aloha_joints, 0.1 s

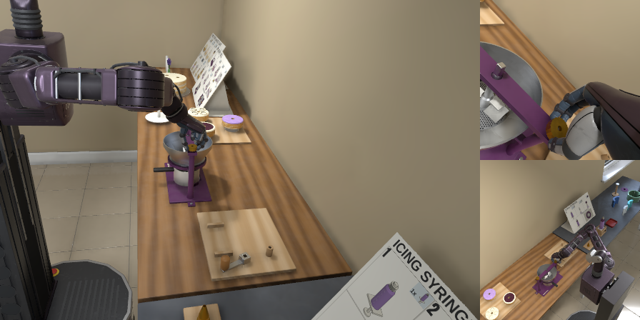R joints 103 35 -115 124 50 -67 94, 470 -49 197, 0 0 -100, 99 15 0, 20, tips 7 21 104, 21 51 104, 6 56 105, -8 35 47, -18 35 43. Torso joints 687. Base. Camera 364 -1036 707, 22 85 -48, 97 -20 10
[1.803, 0.611, -2.014, 2.165, 0.864, -1.162, 1.637, 0.25, 0.007, 0.021, 0.104, 0.021, 0.051, 0.104, 0.006, 0.056, 0.105, -0.008, 0.035, 0.047, -0.018, 0.035, 0.043, 0.687, 0.000, 0.000, 0.000]

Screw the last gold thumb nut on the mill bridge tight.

[1.796, 0.579, -1.999, 2.157, 0.880, -1.249, 1.729, 0.07, 0.022, 0.048, 0.094, 0.018, 0.042, 0.101, 0.005, 0.042, 0.099, -0.009, 0.036, 0.047, -0.018, 0.035, 0.043, 0.687, 0.000, 0.000, 0.000]
